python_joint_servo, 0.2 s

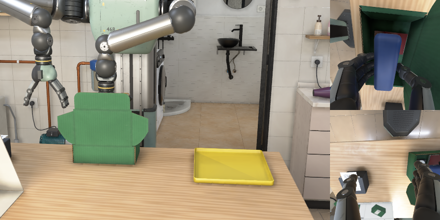R joints 108 53 -117 125 -74 1 68, 423 -257 195, 0 0 -100, -4 100 0, 126, tips 0 -76 145, 23 74 146, 0 74 146, -23 74 146. L joints 89 8 -108 94 -70 -2 -2, 463 -18 109, 0 -2 -100, 100 3 0, 47, tips 0 33 145, 23 -31 146, 0 -31 146, -23 -31 146. Torso joints 894. Base. Camera 2025 313 595, -97 -7 -25, -7 100 1
right.servo_j([1.882, 0.923, -2.046, 2.189, -1.283, 0.022, 1.186])
right.gripper.move(0.126)
right.move_thumb(0.000, -0.076, 0.145)
right.move_index(0.023, 0.074, 0.146)
right.move_middle(0.000, 0.074, 0.146)
right.move_ring(-0.023, 0.074, 0.146)
left.servo_j([1.550, 0.137, -1.893, 1.645, -1.228, -0.042, -0.038])
left.gripper.move(0.047)
left.move_thumb(0.000, 0.033, 0.145)
left.move_index(0.023, -0.031, 0.146)
left.move_middle(0.000, -0.031, 0.146)
left.move_ring(-0.023, -0.031, 0.146)
torso.move(0.894)
base.move(0.000, 0.000, 0.000)

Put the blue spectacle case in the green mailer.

right.move_middle(0.000, 0.073, 0.147)
right.move_ring(-0.023, 0.074, 0.147)
left.servo_j([1.497, 0.163, -1.917, 1.626, -1.155, -0.089, -0.097])
left.gripper.move(0.032)
left.move_thumb(0.000, 0.015, 0.140)
left.move_index(0.023, -0.021, 0.144)
left.move_middle(0.000, -0.021, 0.144)
left.move_ring(-0.023, -0.021, 0.144)
